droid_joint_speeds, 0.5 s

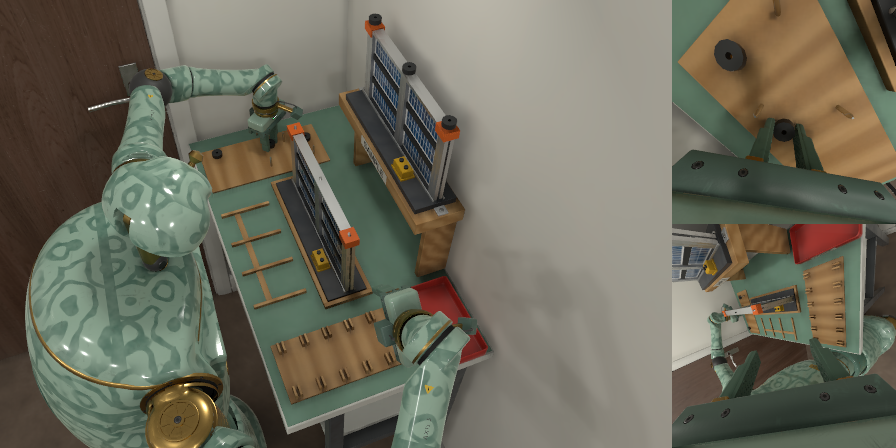R joints 108 59 -73 113 -76 86 -151, 433 -140 326, -3 70 -71, 4 -71 -70, 69. L joints 90 84 -100 77 -110 82 -79, 412 614 13, 0 1 -100, -75 -67 -1, 27. Torso joints 264. Base. Camera 176 -625 1259, 20 58 -79, 95 -32 1

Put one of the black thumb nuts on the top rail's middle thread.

[0.00, 0.00, 0.00, 0.00, 0.00, 0.00, 0.00, 0.37, 0.12, 0.07, 0.09, 0.07, -0.15, 0.26, -0.08, 1.00, 0.000, 0.000, 0.000, 0.000]
